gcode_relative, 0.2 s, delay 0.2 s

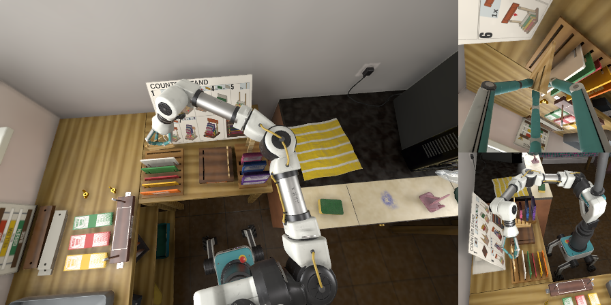R 694 219 160, 5 48 -87, -100 7 -1, 1, tips 0 -8 199, 5 5 198, -3 5 199. Camera 288 -16 891, 36 -8 -93, -23 -97 0

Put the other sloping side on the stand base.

G91 G1 X-9.6 Y-14.2 Z12.3 A-1.6 B-0.6 C7.2 S32.2
